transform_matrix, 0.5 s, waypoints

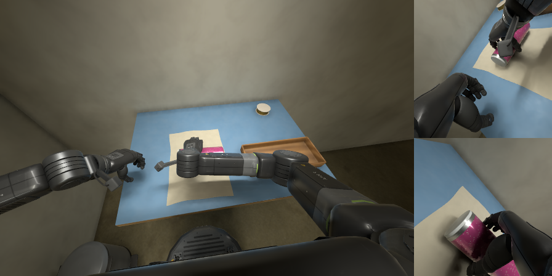R 439 5 42, 17 -18 -97, 98 4 17, 90, tips 15 -5 124, 21 99 125, 4 100 126, -13 99 121, -28 100 105. L 348 218 109, 0 0 -100, -87 49 0, 40, tips 15 -19 125, 21 -74 125, 4 -75 125, -12 -75 122, -28 -77 109. Base. Head -7 50. Camera 72 -7 614, 62 -8 -78, -12 -99 0
right matrix: -0.011 0.985 0.175 0.439 0.983 0.043 -0.180 0.005 -0.185 0.170 -0.968 0.042; gripper: 0.090; thumb: 0.015 -0.005 0.124; index: 0.021 0.099 0.125; middle: 0.004 0.100 0.126; ring: -0.013 0.099 0.121; little: -0.028 0.100 0.105
left matrix: -0.495 -0.869 -0.002 0.348 -0.869 0.495 -0.003 0.218 0.004 0.000 -1.000 0.109; gripper: 0.040; thumb: 0.015 -0.019 0.125; index: 0.021 -0.074 0.125; middle: 0.004 -0.075 0.125; ring: -0.012 -0.075 0.122; little: -0.028 -0.077 0.109
base: 0.000 0.000 0.000
head: -0.119 0.881

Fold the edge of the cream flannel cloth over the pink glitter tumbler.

right matrix: -0.011 0.985 0.175 0.428 0.982 0.043 -0.182 0.005 -0.186 0.170 -0.968 0.089; little: -0.028 0.098 0.105
left matrix: -0.495 -0.869 -0.002 0.349 -0.869 0.495 -0.003 0.218 0.004 0.000 -1.000 0.109; middle: 0.004 -0.074 0.125; little: -0.027 -0.077 0.109
head: -0.120 0.880
